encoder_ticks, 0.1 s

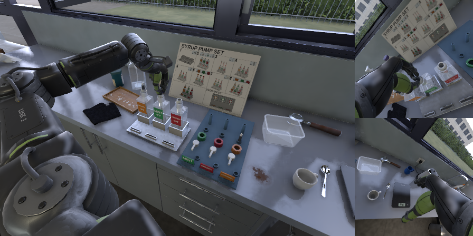R joints 98 23 -61 80 -120 100 -133, 585 -107 372, 0 0 -100, 100 0 0, 96, tips 15 -12 123, 21 106 124, 4 106 125, -13 107 122, -28 104 102. L joints 95 94 -87 98 73 -65 27, 433 564 201, -2 2 -100, -94 -35 1, 10, tips 15 -34 124, 25 -59 125, 6 -60 126, -10 -43 56, -22 -42 51. Torso joints 451. Base. Head 48 41. Camera 79 66 579, 50 56 -66, 74 -67 0
3159,2307,1356,2955,684,3186,537,96,15,-12,123,21,106,124,4,106,125,-13,107,122,-28,104,102,3130,3112,1054,3161,2884,1305,2354,10,15,-34,124,25,-59,125,6,-60,126,-10,-43,56,-22,-42,51,451,0,0,2048,2595,2512

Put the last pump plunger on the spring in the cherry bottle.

3159,2308,1356,2955,685,3186,537,96,15,-12,123,21,106,124,4,106,125,-13,107,122,-28,104,102,3130,3112,1055,3162,2884,1305,2354,11,15,-34,124,24,-60,125,6,-61,126,-10,-43,59,-22,-41,52,451,0,0,2048,2595,2512
